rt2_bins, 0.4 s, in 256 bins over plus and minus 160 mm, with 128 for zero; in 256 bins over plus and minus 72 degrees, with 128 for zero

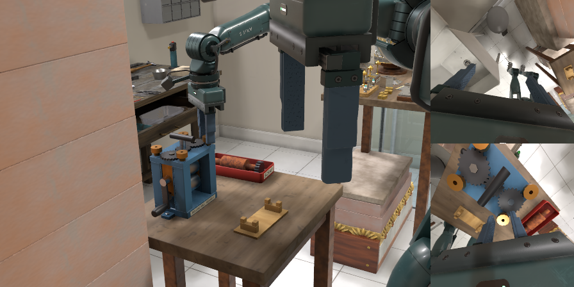R 477 -353 165, 1 0 -100, 26 -97 0, 33. L 455 382 414, 0 0 -100, 0 -100 0, 110. Base. Camera 577 769 561, -10 -93 -35, -99 12 -4

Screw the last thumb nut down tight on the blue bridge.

0 128 127 128 128 128 130 254 128 128 128 128 128 128 0 128 128 128
